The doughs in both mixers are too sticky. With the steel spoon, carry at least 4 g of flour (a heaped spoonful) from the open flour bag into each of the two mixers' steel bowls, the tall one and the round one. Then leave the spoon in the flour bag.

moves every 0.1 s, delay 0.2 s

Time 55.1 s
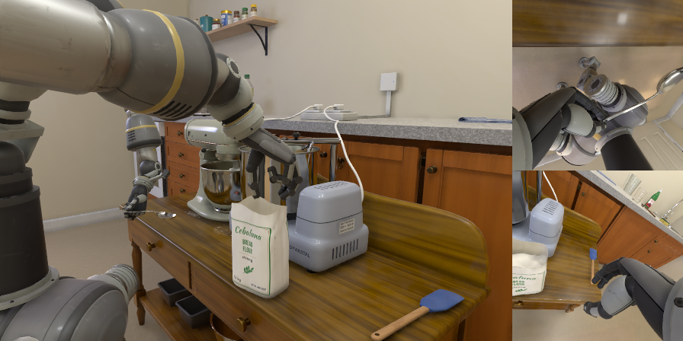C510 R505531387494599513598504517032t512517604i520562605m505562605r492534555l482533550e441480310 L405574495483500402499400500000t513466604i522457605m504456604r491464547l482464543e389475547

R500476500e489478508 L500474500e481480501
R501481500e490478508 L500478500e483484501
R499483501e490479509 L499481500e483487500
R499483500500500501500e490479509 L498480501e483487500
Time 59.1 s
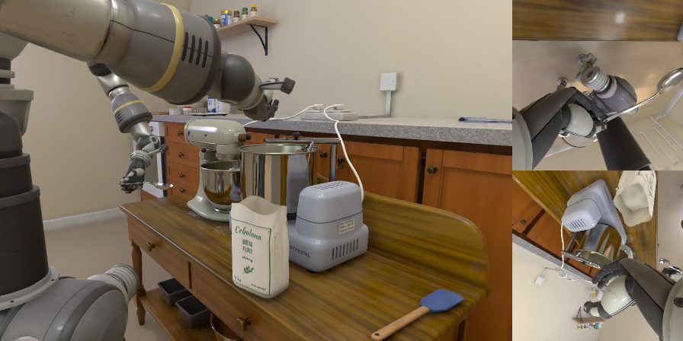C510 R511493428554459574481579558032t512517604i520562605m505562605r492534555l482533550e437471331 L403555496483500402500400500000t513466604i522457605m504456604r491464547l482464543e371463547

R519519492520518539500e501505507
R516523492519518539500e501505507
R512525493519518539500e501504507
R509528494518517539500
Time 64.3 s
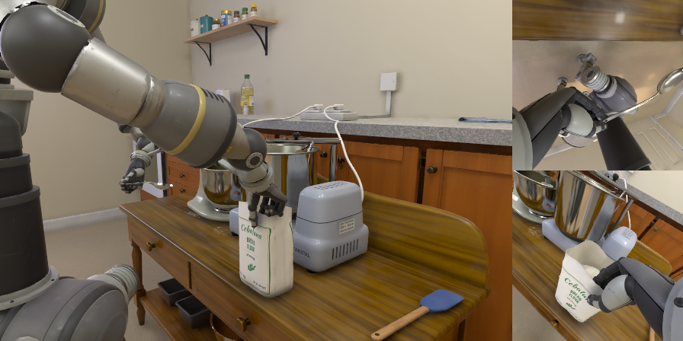C510 R500559422481597517567500574003t513530604i520546606m505546605r492534556l482533550e440483353 L403555496483500402500400500000t513466604i522457605m504456604r491464547l482464543e371463547

Rt500502499i499497499m500499499
R500501499t501508497i499492498m500497497r500500498l500500498
Rt502514494i499489496m499493495
Rt502516493i498490496r500500497
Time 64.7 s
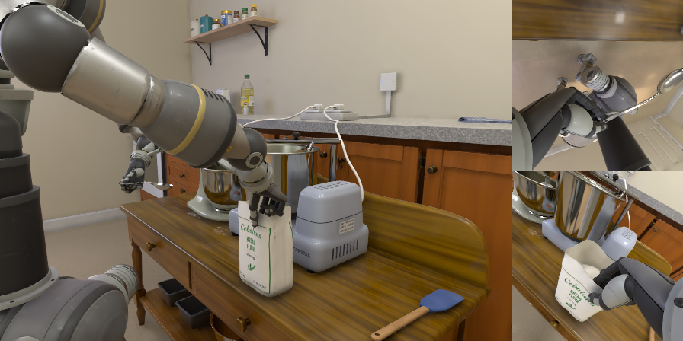C510 R500559422481597517567500575000t513532604i520546606m505544605r492534555l482533550e440483353 L403555496483500402500400500000t513466604i522457605m504456604r491464547l482464543e371463547

Rm499493497l500500498
Rr500500498
Rm500494497r500500498l501500498
Rr500500498l501501498
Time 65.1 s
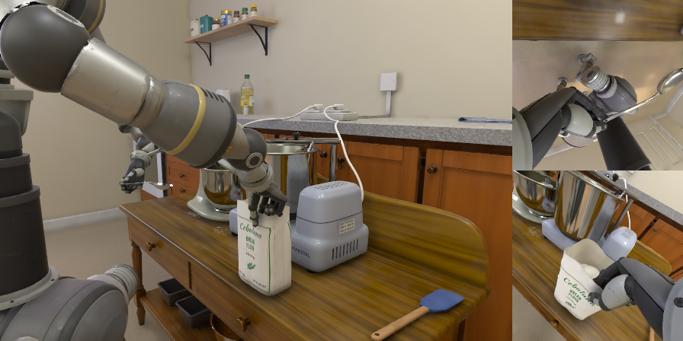C510 R500559422481597517567500574000t513533603i520544605m504543604r492534552l482533547e440483353 L403555496483500402500400500000t513466604i522457605m504456604r491464547l482464543e371463547

hold
Rr500500498l500500498
R501500501500497500500
R502499503499494499500 Lt503478489m501507496
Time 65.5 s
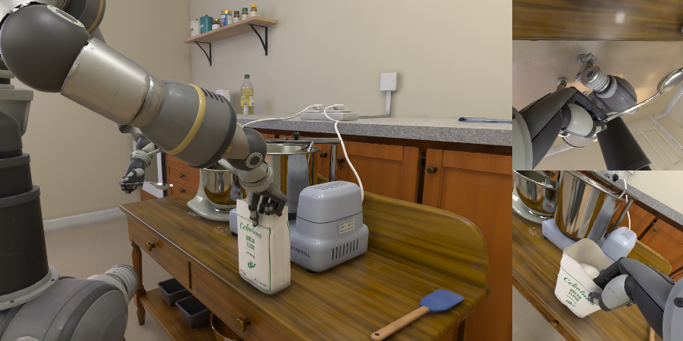C510 R500559422481597517567500574000t513533603i520544605m505543604r492534550l483534545e439483353 L403555496483500402500400500000t513466604i522457605m504456604r491464547l482464543e371463547

R501497507498491497500t501515494r500501498l500501498
R500493510496489494500
R495490513494489491500 Lm499505498
R490491514493489489500e508486494
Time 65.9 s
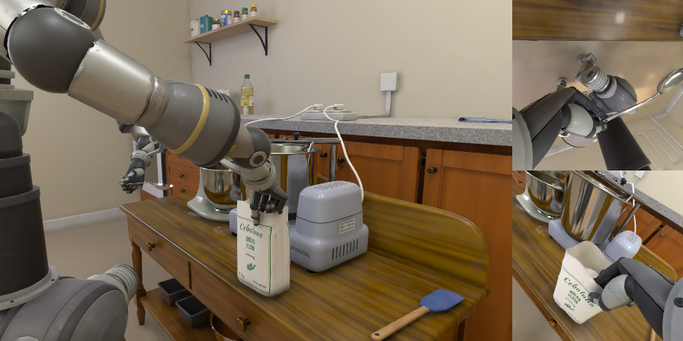C510 R501558425483598511557500582000t513533604i520545605m505542604r492535548l482534543e441483356 L403555495483500402500400500000t513466604i522457605m506456604r491464547l482464543e371463547

R486491513494490487500m500495498r499501499e507486492
R484493513494490487500e505489492 Lm500507497
R480495512494492486500
R477497512493495486500
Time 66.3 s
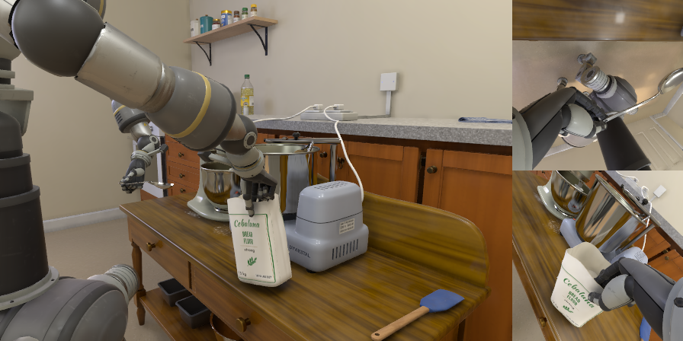C510 R496555430501600500544499590000t513533604i520545605m505542605r491535547l482535543e443477353 L403554496483500402500400500000t513466604i522457605m505455605r491464547l482464543e371463547

R474499512493497485500
R472501512493498484500 Lt503478490m499505497
R472503512494499483500
R473505512494500483500
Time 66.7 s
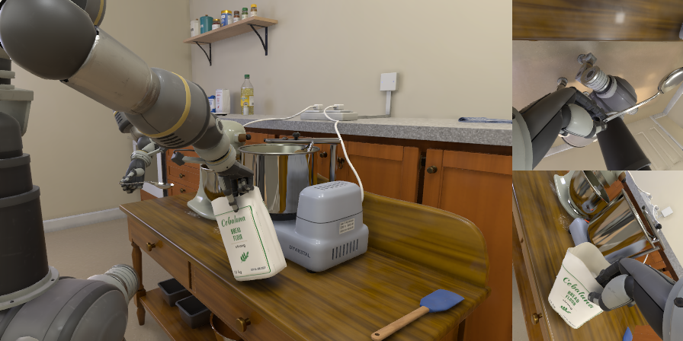C510 R485554435523597491538500592000t513533604i520545605m506542605r491536547l482535543e439482350 L403555496483500402500400500000t513466604i522457605m506456605r491464547l482464543e371463547

R474508511493500483500
R474511510493500483500e478525511
R474514510493500483500e478524513
R474517509492500483500e477524515
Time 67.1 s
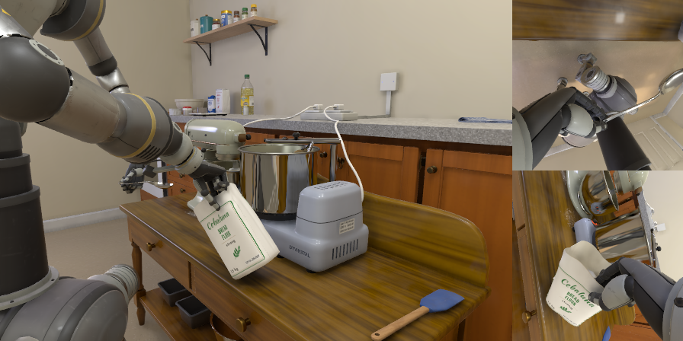C510 R475556440546587483538498593000t513533603i520544605m506543605r491536547l482535543e430494353 L403555496483500402500400500000t513466604i522457605m506455605r491464547l482464543e371463547

R475520508492500483500
R478522507492500483500
R479524506492500484500
R481527505492500484500
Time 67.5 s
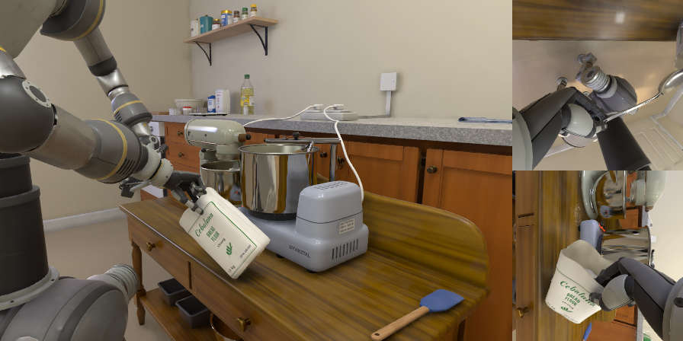C510 R464561445567570475537498593000t512533603i519544605m506543605r491536547l482535543e420504360 L403555496483500402500400500000t513466604i522457605m506455605r491464547l482464543e371463547

R483527505492500484500m499493496 Lt504478489m499506497
R484526505492500485500e482510527
R488521503494500488500e487506523
R493515501496500492500
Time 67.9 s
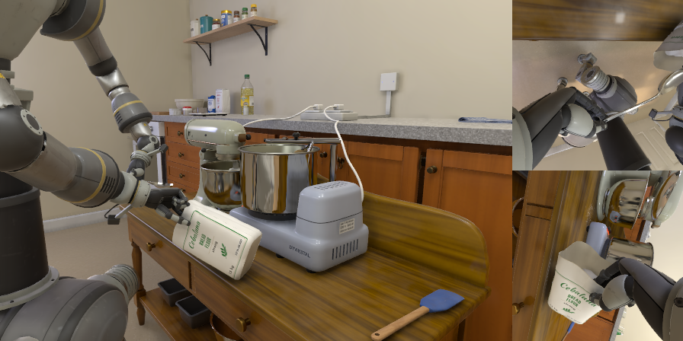C510 R456570448581550469537499593000t511533603i519543605m506543605r491536547l482535543e410510370 L403555496483500402500400500000t514466604i522457605m506455605r491464547l482464543e371463547

R498509499
R501504499499500500500t504515494
hold
R502502498
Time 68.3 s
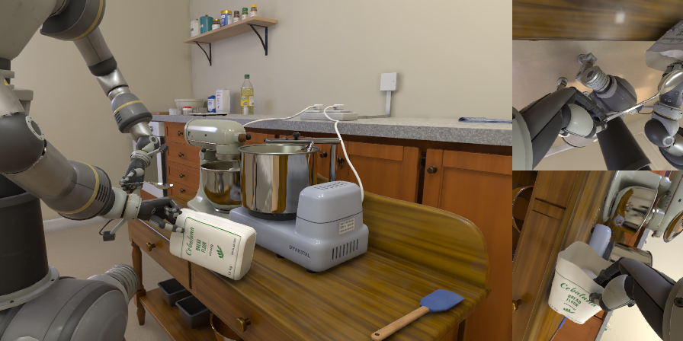C510 R454573449585542468536499593000t511533603i519543605m506543605r491536547l482535543e408511375 L403555496483500402500400500000t514465604i522457605m506455605r491464547l482464543e371463547

hold
hold
hold
hold
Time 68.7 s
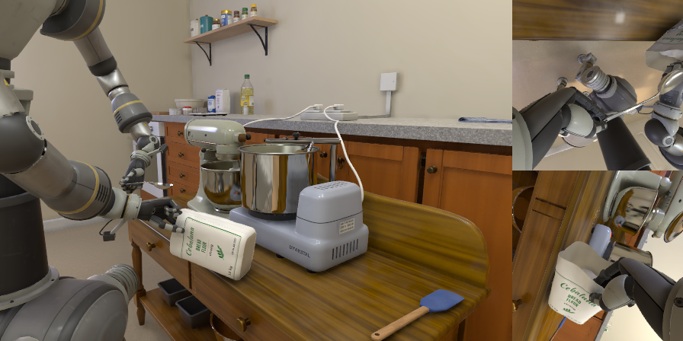C510 R454573449585542468536499593000t511533603i519543605m506543605r491536547l482535543e408511375 L403555496483500402500400500000t514465604i522457605m506455605r491464547l482464543e371463547

Rt505515494
hold
hold
hold
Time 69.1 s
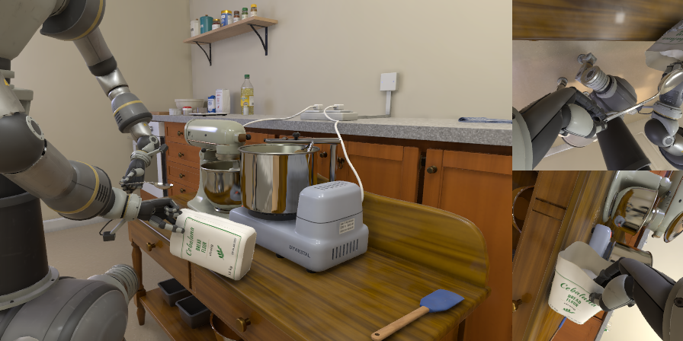C510 R454573449585542468536499593000t512533603i519543605m506543605r491536547l482535543e408511375 L403555496483500402500400500000t514465604i522457605m506455605r491464547l482464543e371463547

hold
hold
hold
hold
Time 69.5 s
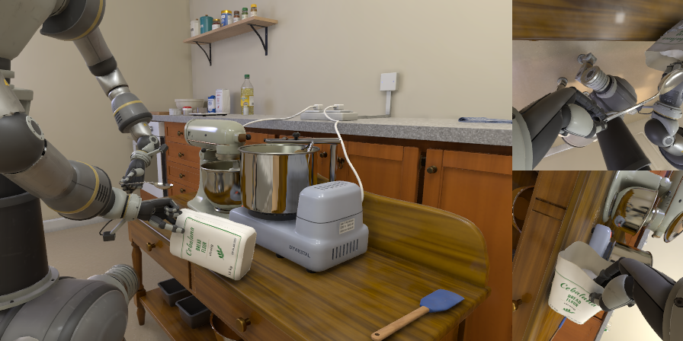C510 R454573449585542468536499593000t512533603i519543605m506543605r491536547l482535543e408511375 L403555496483500402500400500000t514465604i522457605m506455605r491464547l482464543e371463547

hold
Rt506515494m499492495 Lt505478490
hold
L501501499
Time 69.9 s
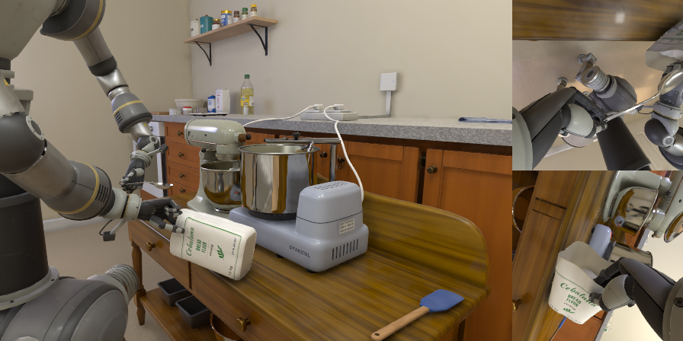C510 R454573449585542468536499593000t512533603i519543605m506543605r491535547l482535543e408511375 L403555496483500402500400500000t514466604i522457605m506455605r491464547l482464543e371463547

L501506497500500501500
L501512493500501503500
L502519487501501504500
L504524483501502505500
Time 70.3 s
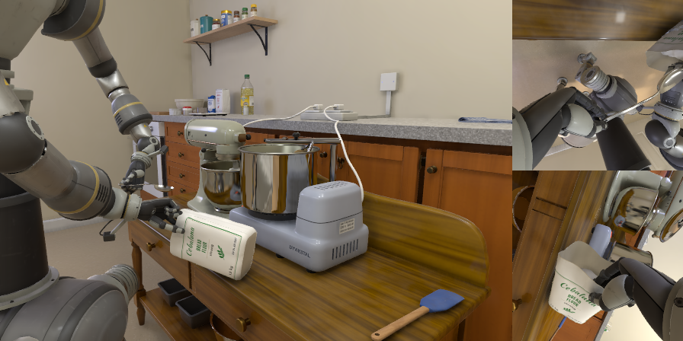C510 R454573449585542468536499593000t512533603i519543605m506543605r491535547l482535543e408511375 L404557494482499402503400500000t514466604i522457605m506456605r491464547l482464543e372466545

L504527482500502506500
L504528482500502506500
L504528482500502506500
L507526482501502506500
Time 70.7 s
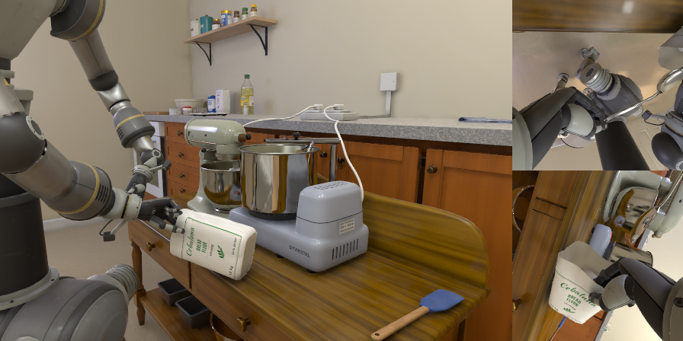C510 R454573449585542468536499593000t512533603i519543605m506543605r491535547l482535543e408511375 L405568487480498402511401500000t514466604i522457605m506456605r491464547l482464543e374479539

L512522483501501505500
Rt507515494 L519516484501501505500
L525511485502501505500
L530507486502500504500
